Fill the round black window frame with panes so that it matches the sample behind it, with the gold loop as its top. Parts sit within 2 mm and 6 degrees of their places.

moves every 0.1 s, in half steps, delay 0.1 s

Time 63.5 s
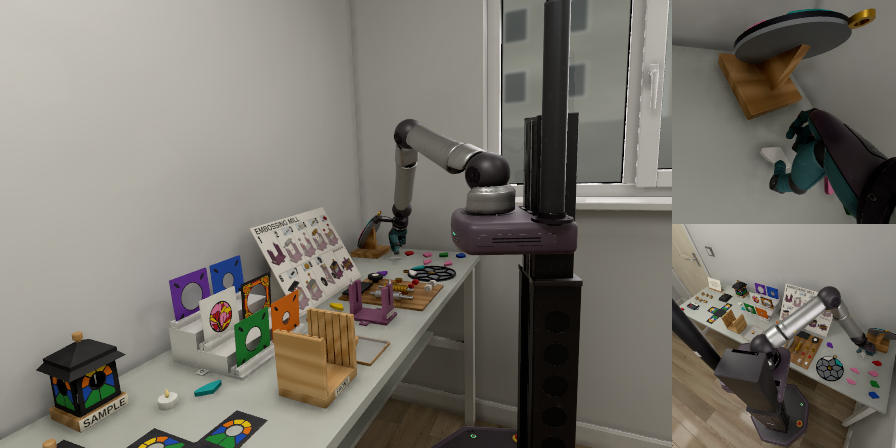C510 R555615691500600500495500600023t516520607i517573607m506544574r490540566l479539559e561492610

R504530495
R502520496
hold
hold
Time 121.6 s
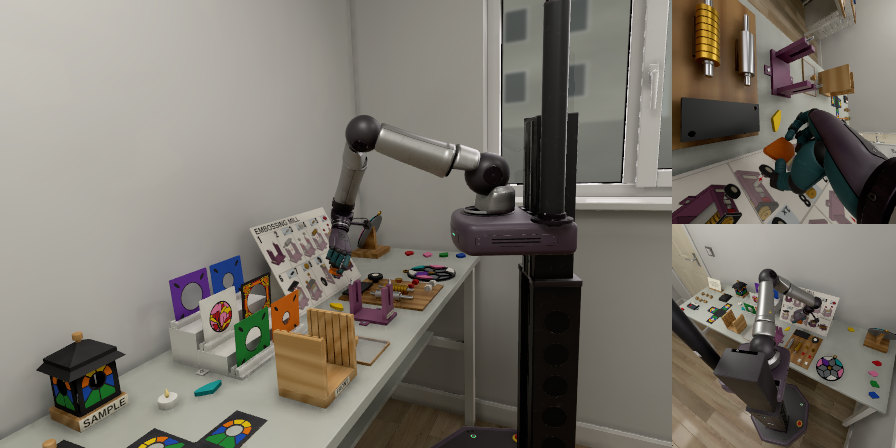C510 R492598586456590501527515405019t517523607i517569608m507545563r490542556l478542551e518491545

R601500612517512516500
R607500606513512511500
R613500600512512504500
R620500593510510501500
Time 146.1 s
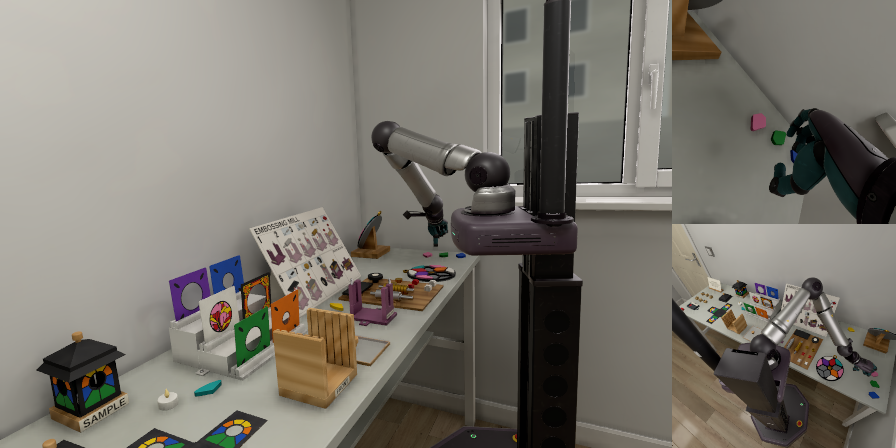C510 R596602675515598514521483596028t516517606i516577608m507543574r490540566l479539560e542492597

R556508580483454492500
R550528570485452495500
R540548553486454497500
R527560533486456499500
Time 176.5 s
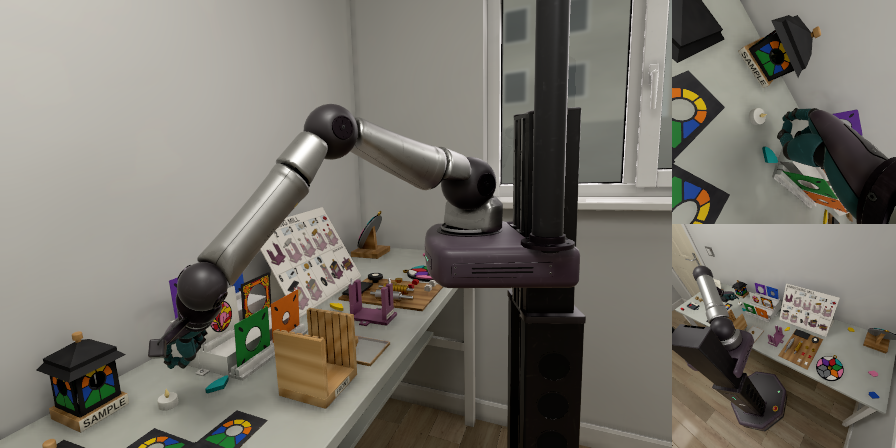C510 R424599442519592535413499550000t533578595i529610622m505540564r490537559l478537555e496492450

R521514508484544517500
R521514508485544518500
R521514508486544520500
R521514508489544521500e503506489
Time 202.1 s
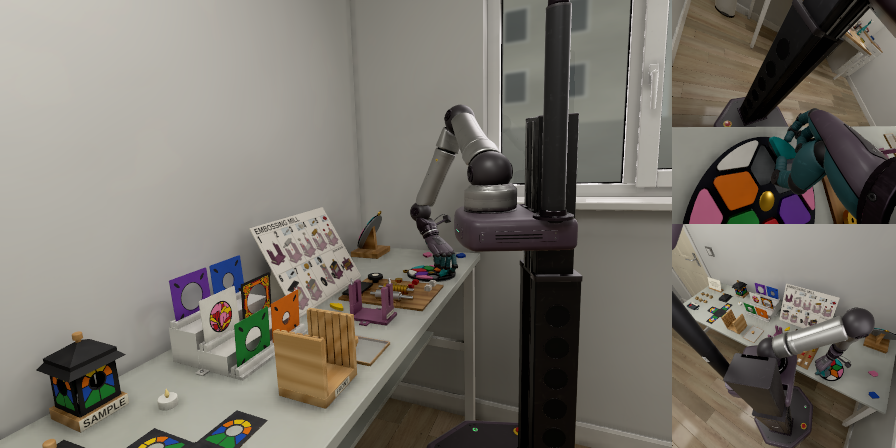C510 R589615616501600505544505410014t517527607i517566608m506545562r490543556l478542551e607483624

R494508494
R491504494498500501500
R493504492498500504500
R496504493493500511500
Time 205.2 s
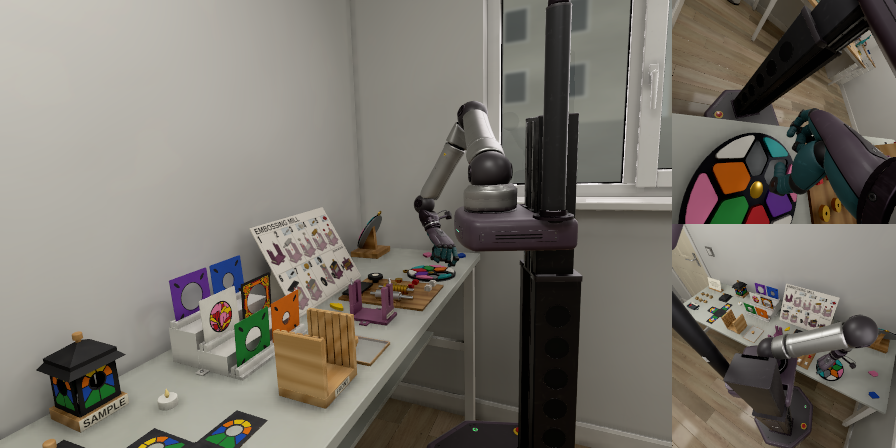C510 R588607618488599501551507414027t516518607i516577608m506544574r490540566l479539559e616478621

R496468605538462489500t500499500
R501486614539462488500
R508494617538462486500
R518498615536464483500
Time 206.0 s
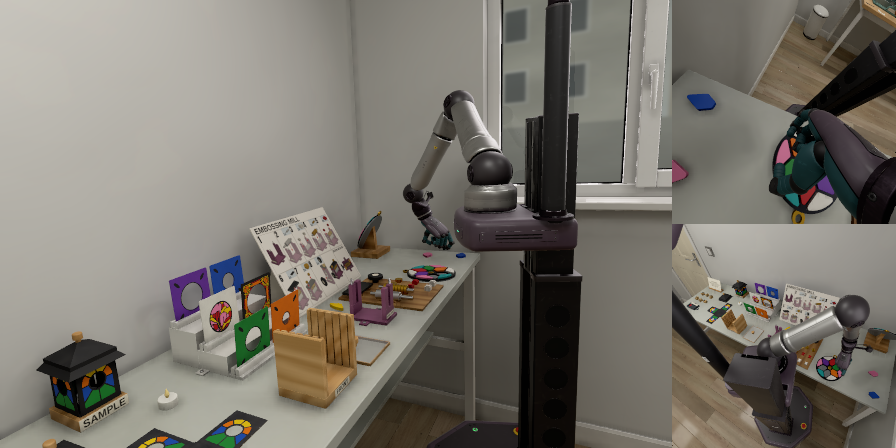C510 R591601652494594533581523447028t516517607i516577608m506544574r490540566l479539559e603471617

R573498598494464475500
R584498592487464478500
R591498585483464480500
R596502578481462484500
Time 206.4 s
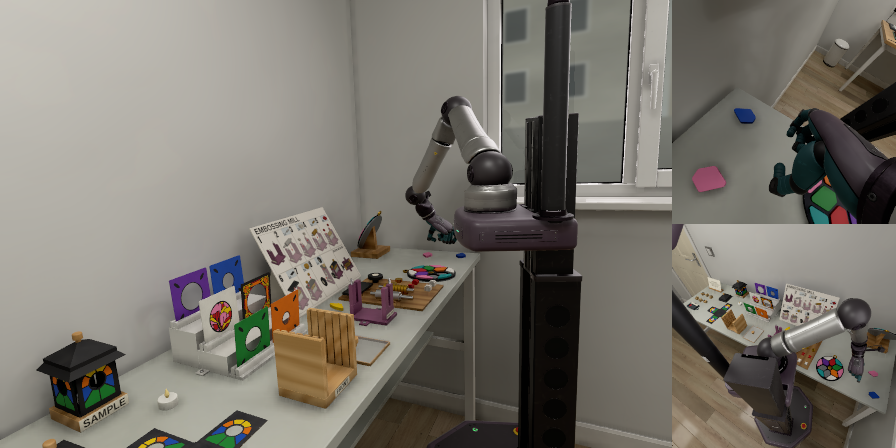C510 R601600668500595532592512463028t516517607i516577608m506544574r490540566l479539559e603476621

R599508571482462485500
R595530564482460490500
R584550554484460493500
R560564538486460497500
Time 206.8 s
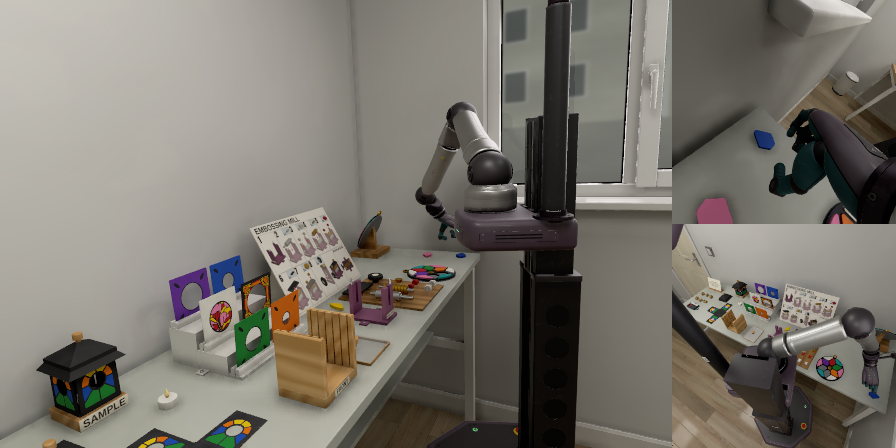C510 R616602679502598522598502482028t516517607i516577608m506544574r490540566l479539559e609481623

R538562524488462500500
R518546510493472500500
hold
R502510499
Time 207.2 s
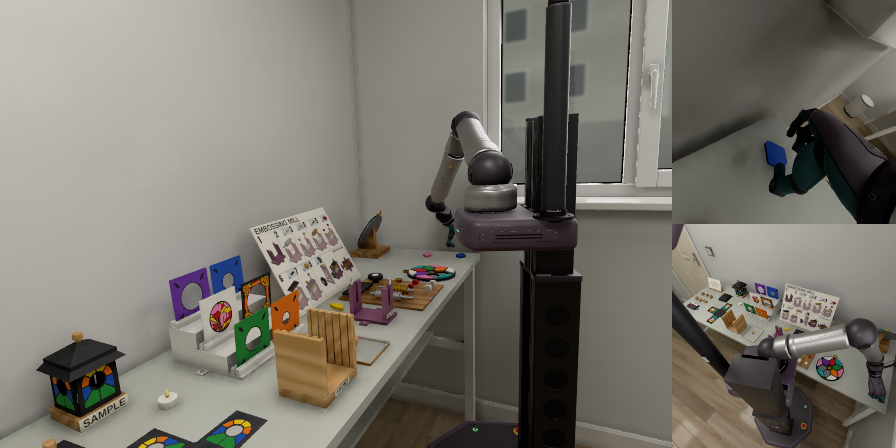C510 R624611684499599515600500502028t516517607i516577608m506544574r490540566l479539559e613488626

hold
hold
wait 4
R501512495
R502526492
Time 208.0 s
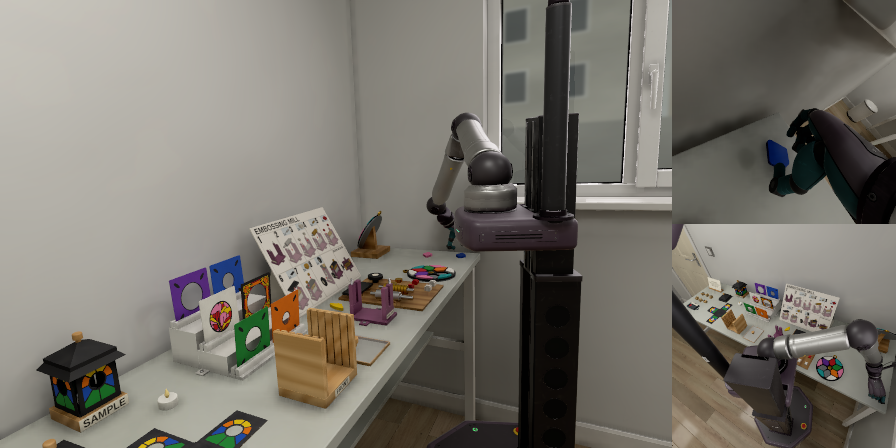C510 R624613685499599515600500505028t516517607i516577608m506544574r490540566l479539559e613489627

R503538489498500501500
R502538492
R501530495
R501520497
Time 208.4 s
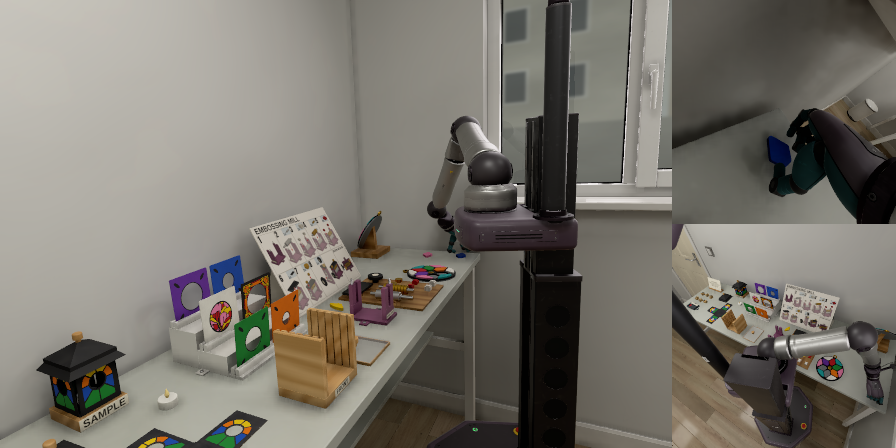C510 R624617683499599514600500505028t516517607i516577608m506544574r490540566l479539559e613492628

hold
hold
hold
Rt501506500i501495500
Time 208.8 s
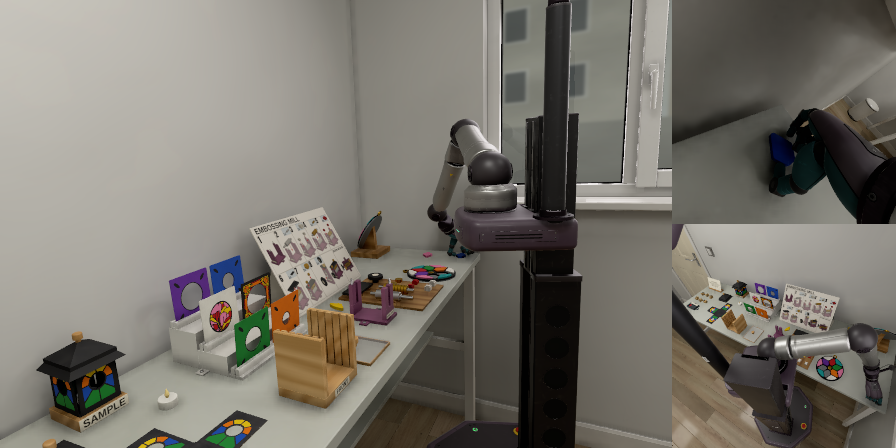C510 R624620683499599514600500505028t516517607i516577608m506544574r490540566l479539559e613494629

hold
Ri500495500
Ri500495500
Ri500495500
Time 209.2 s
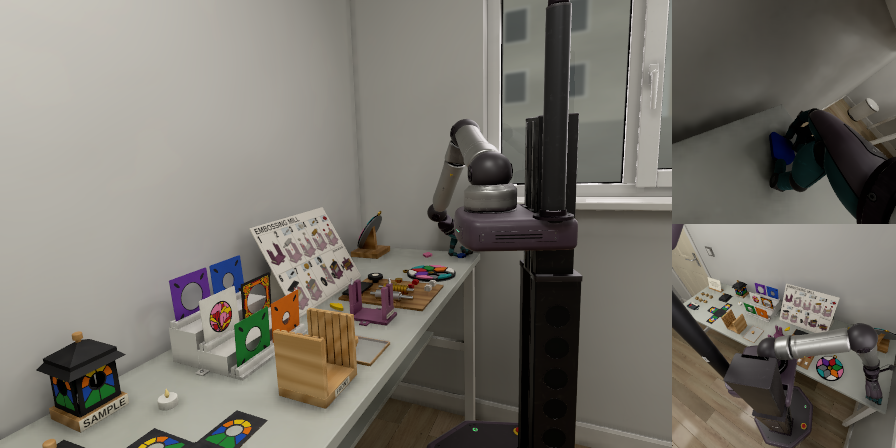C510 R624620683499599514600500505020t517523607i517571608m506544574r490540566l479539559e613494629

Rt499497500i500499500
Rt499500499i500498499m500500499r500500499
Rt500502498i501498498m500500497r500500497l500500498
Rt500502499i500497499
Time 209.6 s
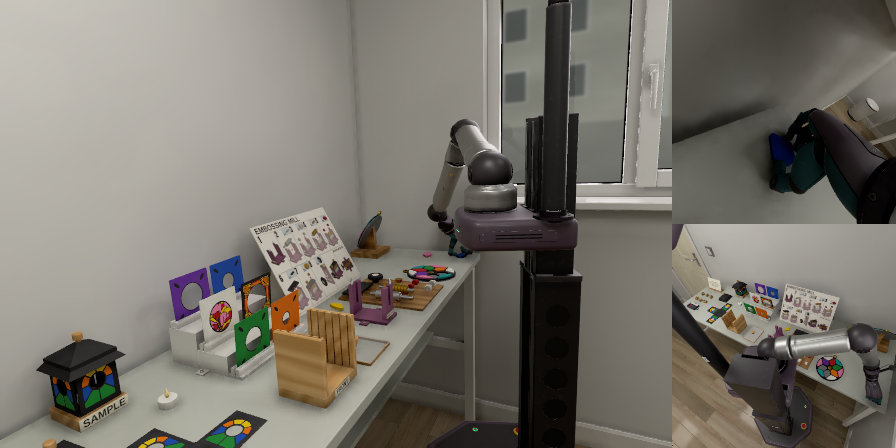C510 R624620683499599514600501505020t516521607i517569608m506544574r490540565l479539559e613494629

Rt501504499i501495499m500500497r500500497l500500497
Rt500504499i501494499m500500497r500500497
Rt500505499i501493498m500500497r500500497l501501498
Rt500506498m500500497r500500497l501501498
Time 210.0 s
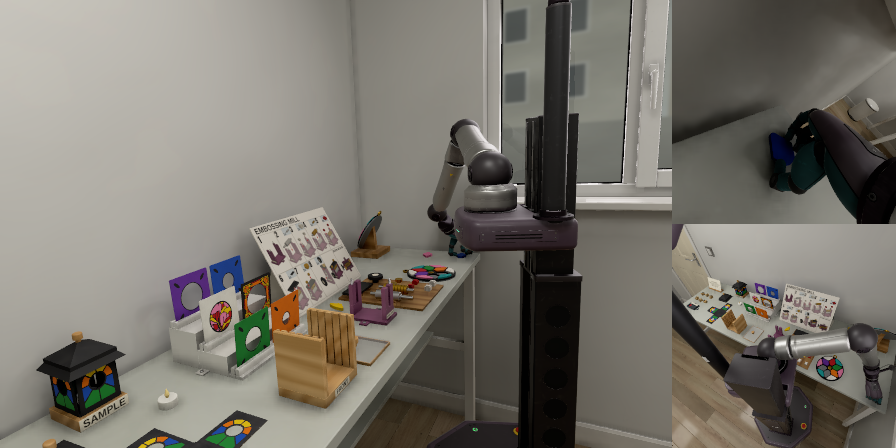C510 R624620683499599514600500505019t517522607i517569608m506544569r490540561l479539556e613494629

hold
Rm500500497r500501497l500500498
R499498498
R499482498m500500497l500500498
R498462497500502500500
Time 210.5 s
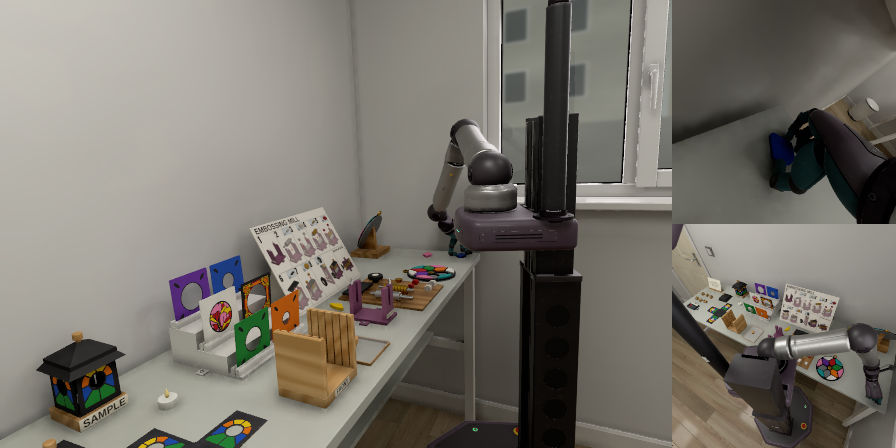C510 R624620683499599514600501505019t517522607i517569608m506544566r490541558l479540553e613494629

R492438495504512500500m500501498r499501499l500501498
R485422490507522500500
R471418483511534503500
R457424475514542503500r500502499
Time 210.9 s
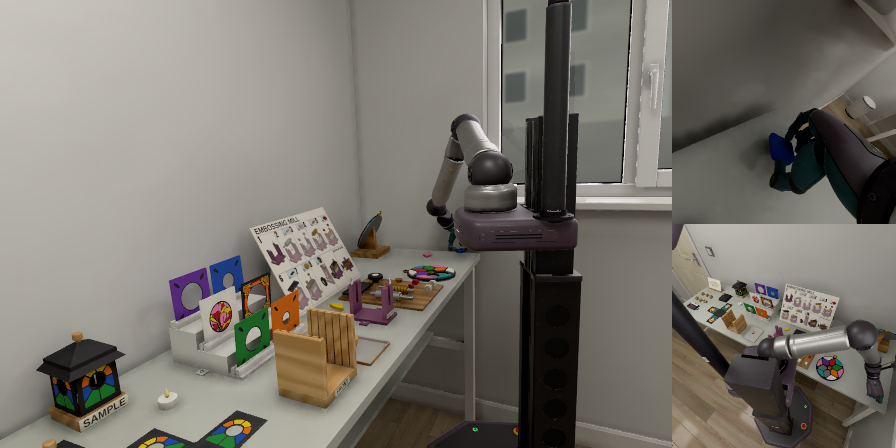C510 R623613683500599515600500500020t517522607i517569608m506545563r490541557l478541551e613488627

R441440468516546507500
R430458461514548508500
R422474456516548511500
R419488451517548513500
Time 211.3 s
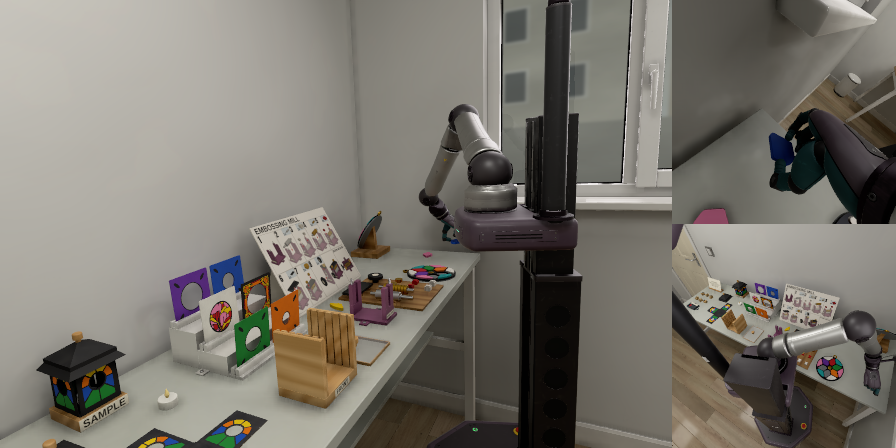C510 R616603679501597523597504478020t517522607i517569608m506545563r490543556l478541551e609481624

R420494445518548517500
R423498442519548519500
R428500436515548521500
R433500431513546522500
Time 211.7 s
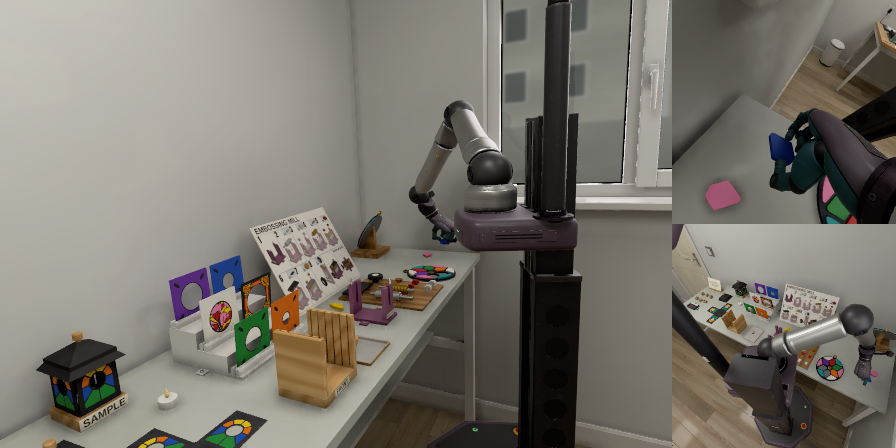C510 R603601672500595532588515455020t517522607i517569608m506545563r490543556l478541551e605478622

R440500424507546524500
R447498420503544524500
R457498416496546524500
R463498412490546522500
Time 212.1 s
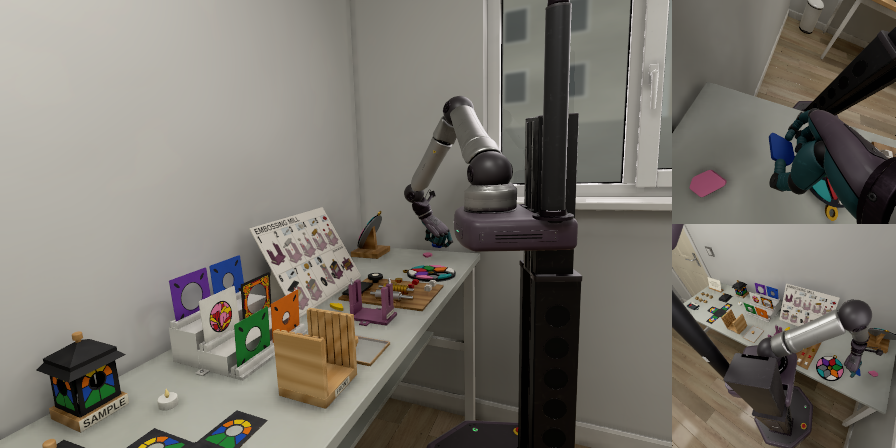C510 R593601662498593537572527436020t517522607i517569608m506545563r490543556l478541551e605475620

R471498410485546521500
R479498407481546519500
R488498407478546518500
R493498406476546514500
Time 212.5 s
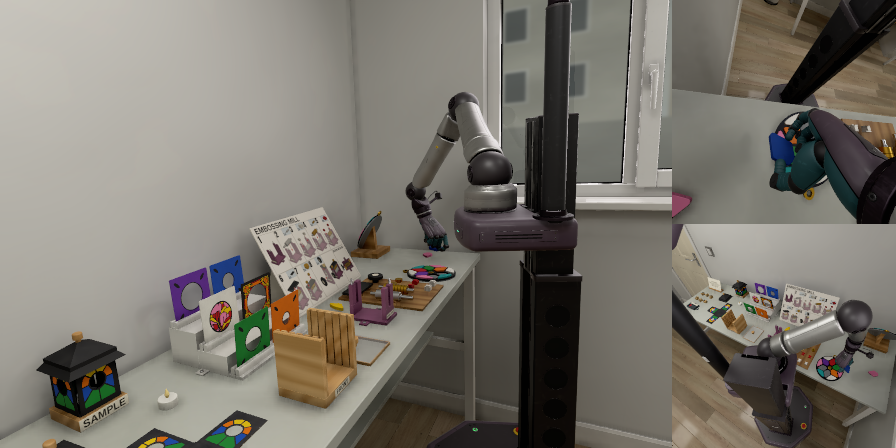C510 R588601648496594532551530420020t517522607i517569608m506545563r490543556l478541551e609472618

R497504406478546513500
R499514409478548511500
R503532419479548508500
R501548432481548507500e550548521
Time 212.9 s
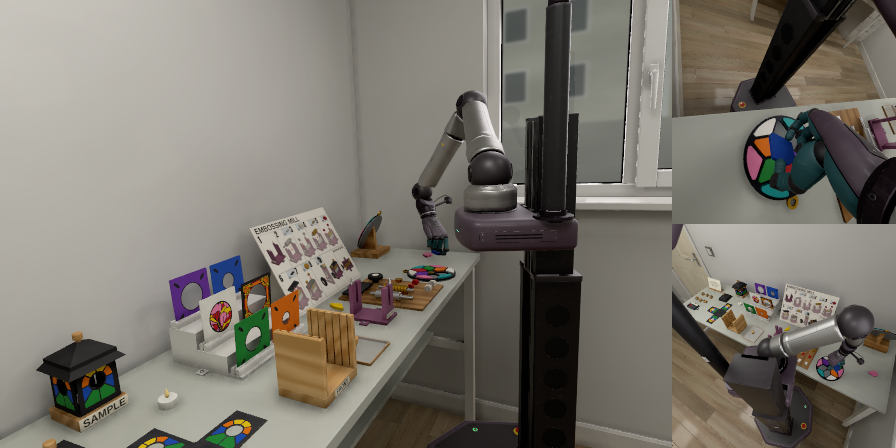C510 R587602634496597522528523407020t517522607i517569608m506545563r490543556l478541551e615472617

R501560451481546504500e558570530
R500560469483542503500t499505498
R500546484488530503500
hold
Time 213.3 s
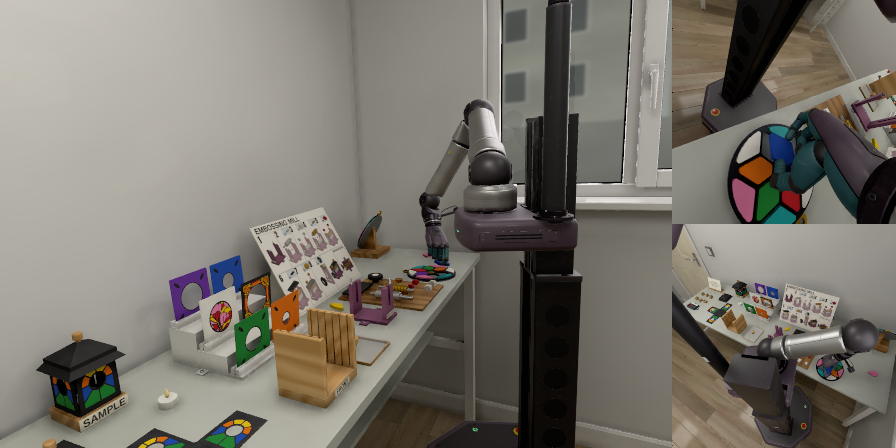C510 R588610625498599513503513401020t517522607i517569608m506545563r490543556l478541551e623480621

hold
hold
hold
hold
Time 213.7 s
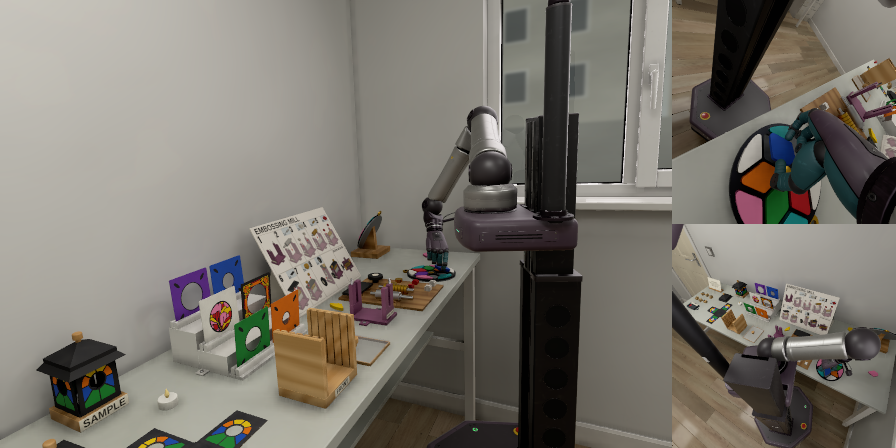C510 R588613624498599510496510401020t516522607i517569608m506545563r490543556l478541551e625484622

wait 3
R498500501498504501500
R498502504498506501500
R498508504498508501500
R499512503
R502516499
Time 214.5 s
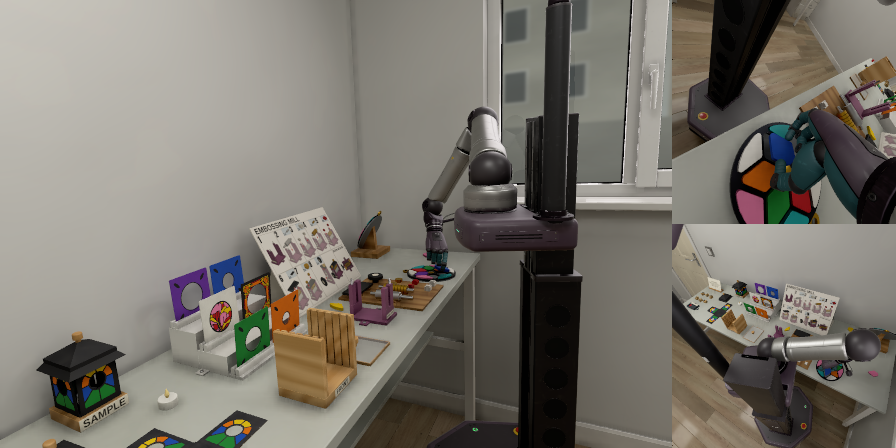C510 R587614624497599510493509401020t516522607i517569608m506545563r490543556l478541551e626485623

R502516499
R504514495
R506508494
R509504492499500498500
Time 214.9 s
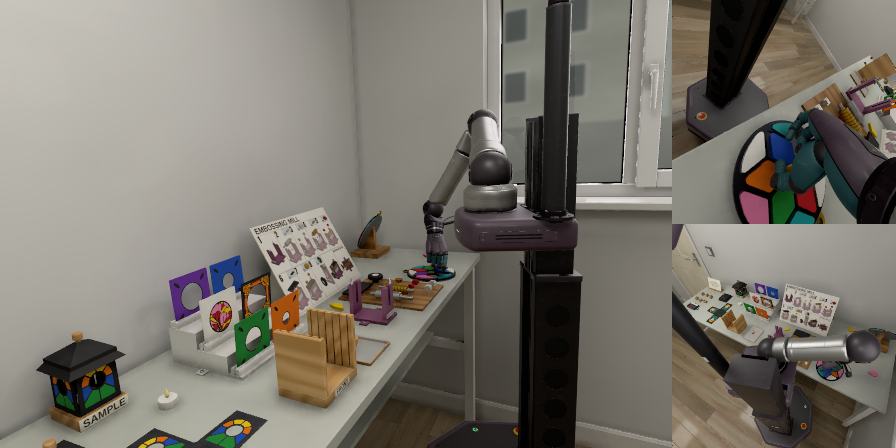C510 R587616625497600509492509401020t516522607i517569608m506545563r490543556l478541551e626487624

R509502492495500496500
R507502496488498491500
R502504499479498489500e491534517
R501504502481500493500
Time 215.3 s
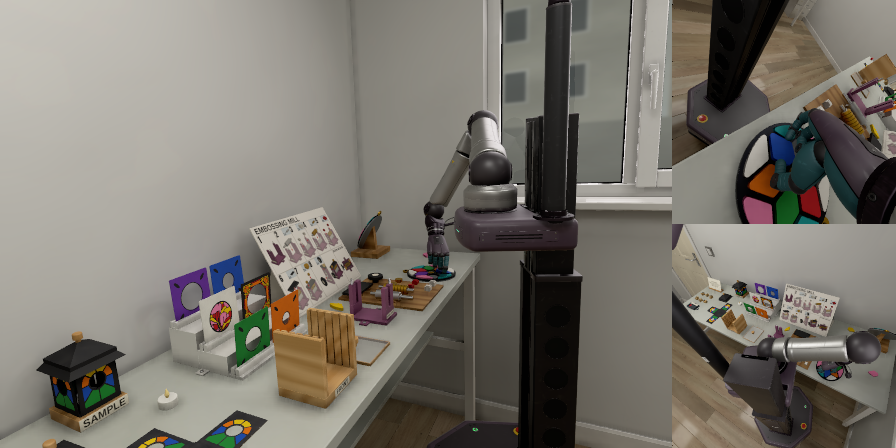C510 R589617624499600507492507401020t516522607i517569608m506545563r490543556l478541551e626488624

R502502499487500498500e523534507
R502500499
Rt500504498i501494498
Rt500501499i500498499
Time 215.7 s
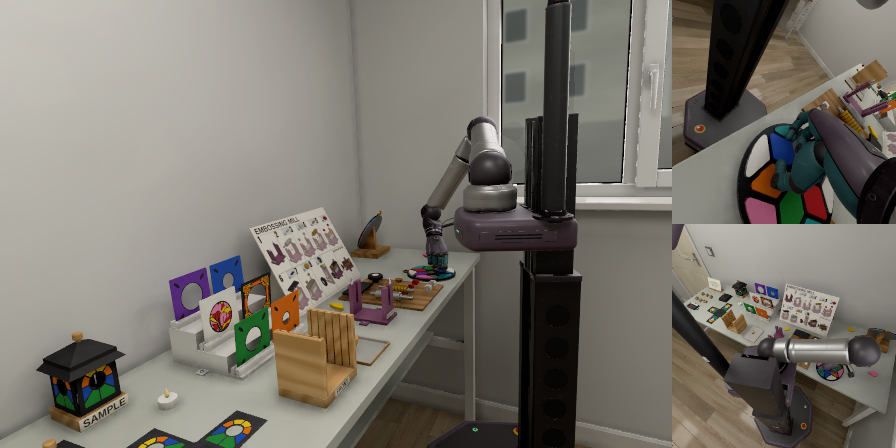C510 R589618624502600499493499400020t516522607i517569608m506545563r490543556l478541551e627493626

Rt500499500i500501500
Rt500496500i500503500
Rt499494501i499506500
Rt500496500i499507500m500499505r500498503l500500503
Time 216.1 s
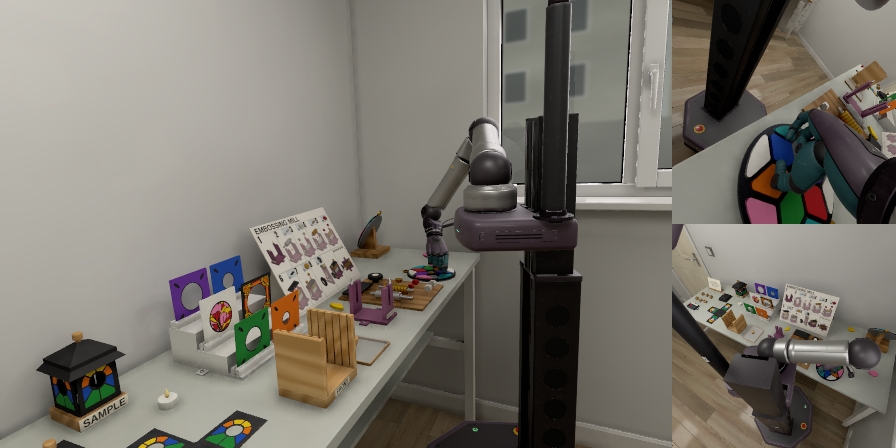C510 R589618624501600499493499400021t516521607i517570608m506545563r490543556l478541551e628494626

Rm500498507r500497504l500499503
Ri500502499m500498507r500499505l501498506
Rm500500506r500499503l500499504
Rm500501504l500500503
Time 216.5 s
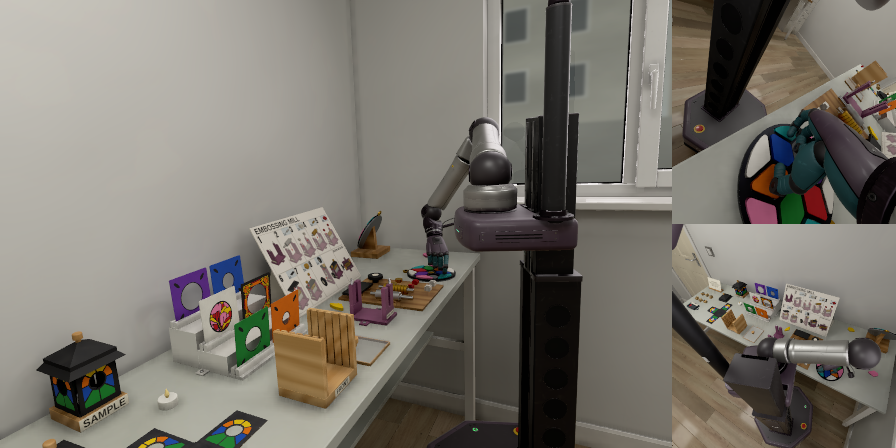C510 R589618624501600499493499400028t516517607i516577608m506543570r490541560l478540554e628494626

Rm500501503r500500502l500500502
Rr500500502
Rr500500502
Rr500500502l501500501
Rr500500502
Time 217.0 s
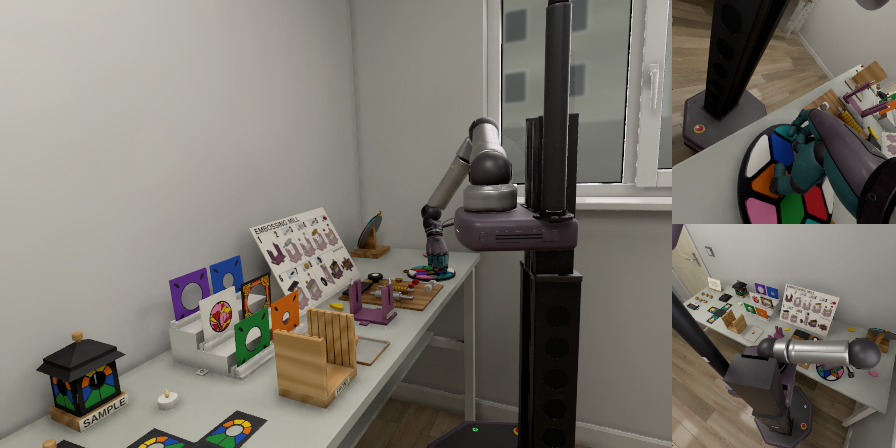C510 R589618624501600499493499400028t516517607i516577607m506544574r490540563l478540558e628494626

Rr500500502
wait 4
R500482496
R499462498500502500500
R495432499509512504500
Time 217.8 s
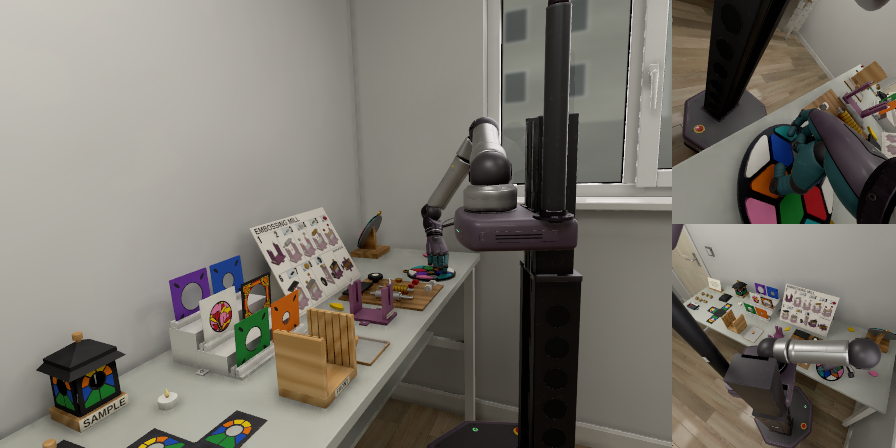C510 R589617624501600499493499400028t516517607i516577607m506544574r490540566l479540559e628494626

R490412503519522507500
R477404512526532512500
R460412522529538517500
R440438536529540520500
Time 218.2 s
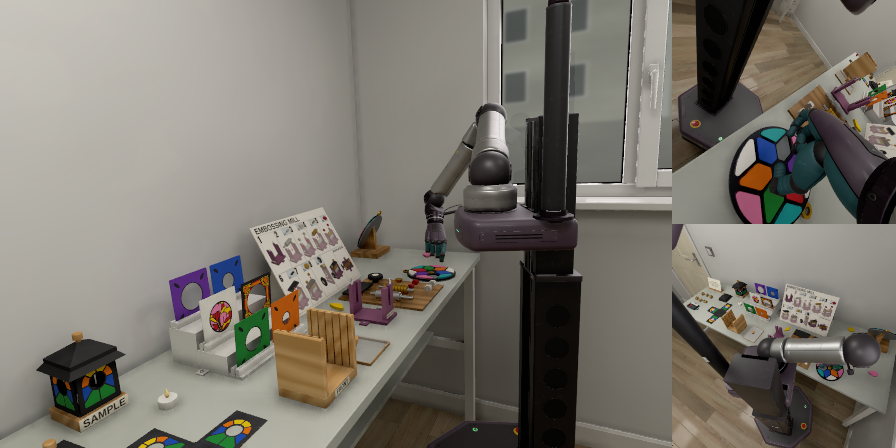C510 R587604625498600508482508402028t516517607i516577607m506544574r490540566l479540559e632482619

R424466548528540523500
R414486554525540527500
R408496560525540529500e534530503
R406500561524540532500e550554509
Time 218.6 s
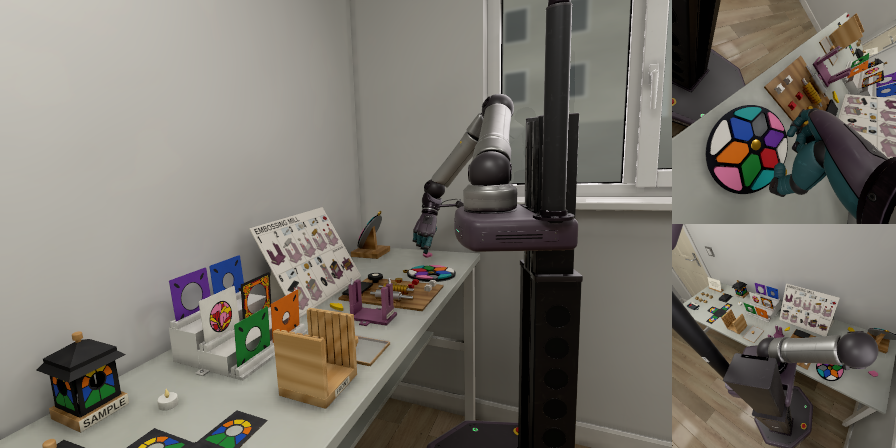C510 R575598633490597524460518410028t516517607i516577607m506544574r490540566l479540559e635476614

R406500561523538535500e559572513
R406500561522538536500e556580515
R406500561518538538500e546586519
R404500562513538537500e532588523
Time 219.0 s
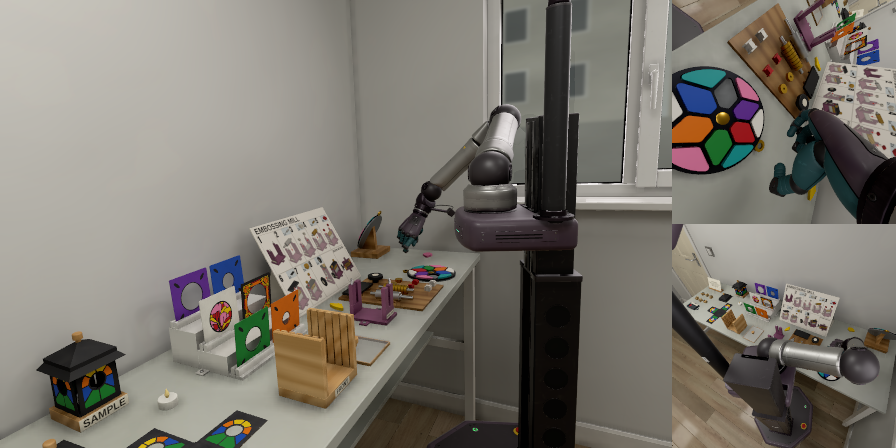C510 R561598643480590538440519422028t516517607i516577607m506544574r490540566l479540559e642485616

R404500562507536535500e518590526
R404500562500536531500e498586532
R403500563495536526500e487584533
R404500565487538522500e471578536
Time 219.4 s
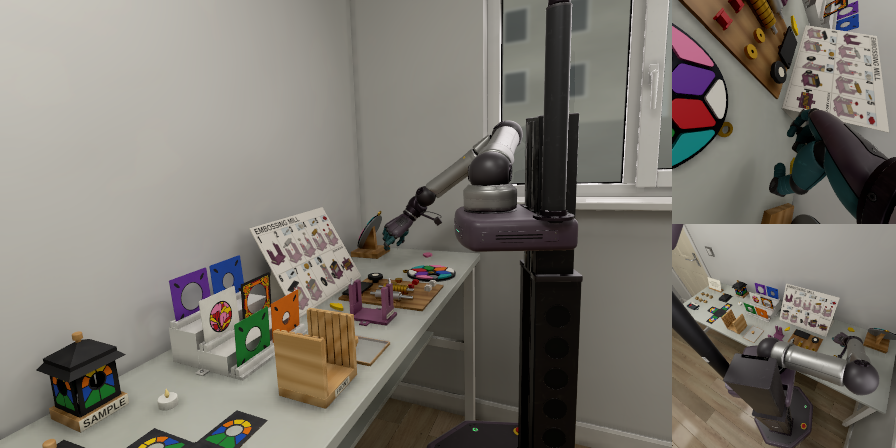C510 R546598653472585545423509436028t516517607i516577607m506544574r490540566l479540559e645498620

R404498565483538518500e451566539
R402498566478538513500e435548539
R401496564475538508500e421534539
R399496565473538505500e406526538
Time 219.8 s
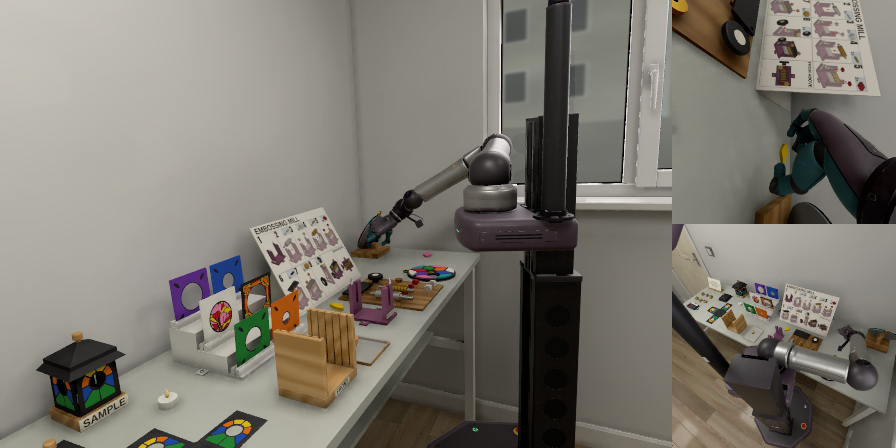C510 R531598663474587543412496453028t516517607i516577607m506544574r490540566l479540559e639508625

R399496565472540500500e397516534
R402498566473540498500e388510530
R401498564475542497500e380506526
R404502565476542496500e374506520
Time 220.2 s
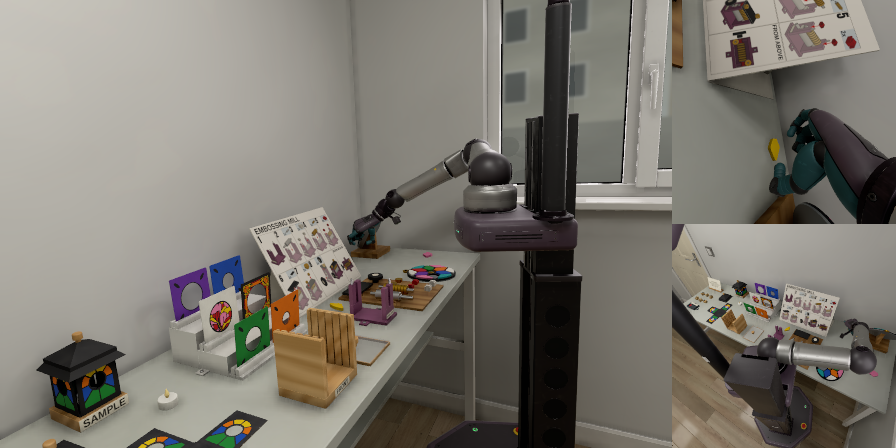C510 R516598673481592534404491473028t516517607i516577607m506544574r490540566l479540559e624512631

R404510562478544495500e372508512
R420536553480544491500e375516505
R438562540482542490500e377524502
R461574524483542487500
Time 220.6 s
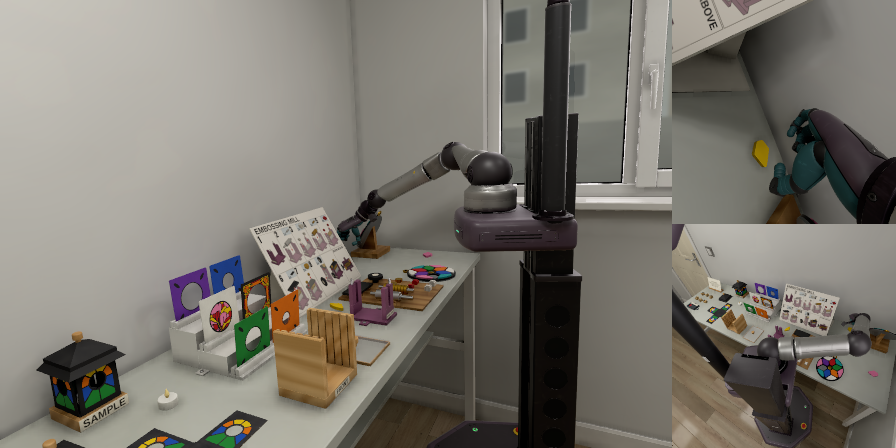C510 R503602682492597525400492496028t516517607i516577607m506544574r490540566l479540559e605513634

R478570513485538486500
R490548506489528490500
hold
R502508499499508498500
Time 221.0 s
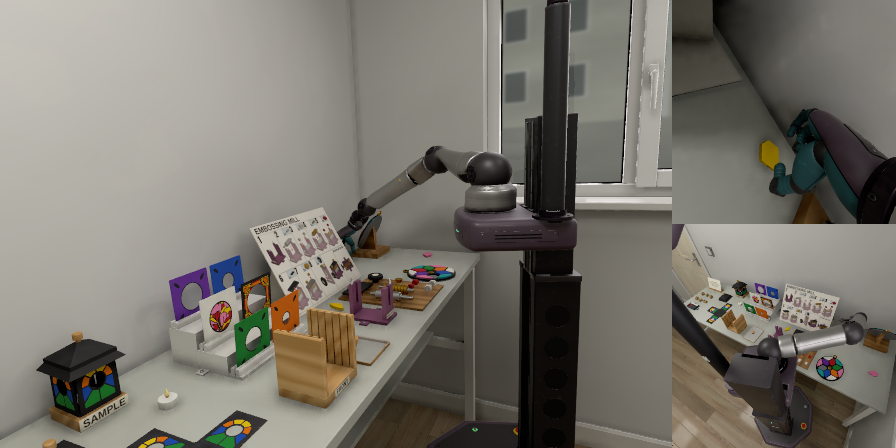C510 R499612685502598517401499515028t516517607i516577607m506544574r490540566l479540559e590515633

hold
hold
R502498499
hold
hold
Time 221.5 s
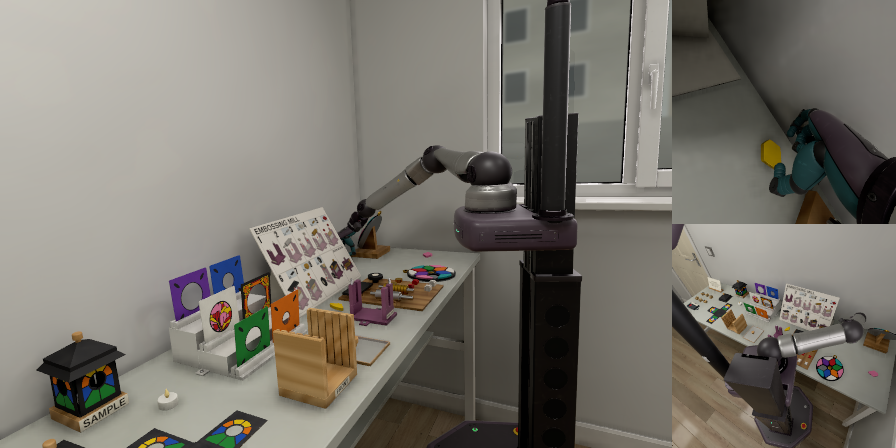C510 R499613685503599517402500518028t516517607i516577607m506544574r490540566l479540559e588515632

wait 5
R503496498
hold
hold
hold
R502512496
R504528495
R503538493
R503540493
